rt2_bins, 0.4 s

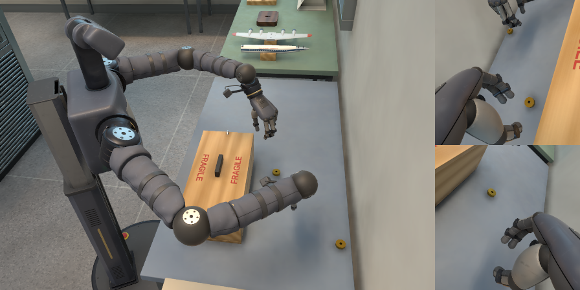R 545 -401 131, 0 2 -100, 49 87 2, 37, tips 15 21 124, 23 73 125, 7 73 125, -10 40 66, -22 39 60. L 566 -101 180, 1 1 -100, -33 95 1, 38, tips 15 -20 124, 24 -74 125, 6 -73 126, -10 -40 66, -21 -39 60. Base. Camera 135 -1081 1054, 19 73 -66, 95 -31 -7

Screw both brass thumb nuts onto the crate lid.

0 169 78 98 125 128 34 155 128 128 128 128 128 128 128 128 128 128 128 128 128 128 128 148 92 82 128 131 117 153 128 128 128 128 128 128 128 128 128 128 128 128 128 128 128 128 128 128
